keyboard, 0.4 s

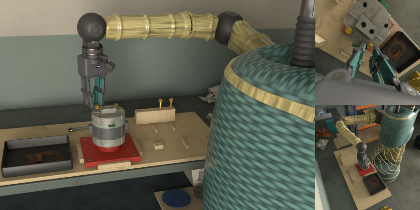R -189 462 1135, -1 100 0, -79 -1 -61, 22. Base. Camera 642, 1 38 92, 100 -3 0

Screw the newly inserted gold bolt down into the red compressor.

> a7 s15 q45 x3
